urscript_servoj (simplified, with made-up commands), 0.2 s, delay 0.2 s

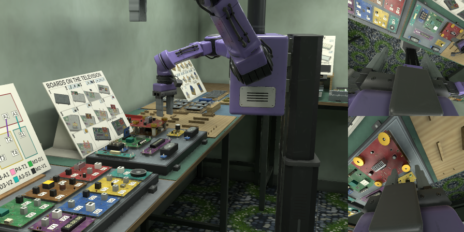R joints 100 68 72 130 -63 -97 125, 390 -232 911, 0 0 -100, -57 -82 0, 47. L joints 154 40 65 92 11 -140 102, 407 195 1287, 0 0 -100, 0 -100 0, 94. Torso joints 744. Base. Camera 133 1513 1275, 12 -97 -21, -99 -13 1
right: servoj([1.7476, 1.1948, 1.2555, 2.2602, -1.1042, -1.6927, 2.1811])
right: rq_move(127)
left: servoj([2.6833, 0.7061, 1.1370, 1.5975, 0.1896, -2.4423, 1.7859])
left: rq_move(0)
set_torso([0.744])
set_base([0.000, 0.000, 0.0000])

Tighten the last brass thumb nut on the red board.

right: servoj([1.8571, 1.1167, 1.4001, 2.2731, -0.8077, -1.8929, 2.0179])
right: rq_move(0)
left: servoj([2.6786, 0.7106, 1.1397, 1.6049, 0.1803, -2.4352, 1.7840])
set_torso([0.746])
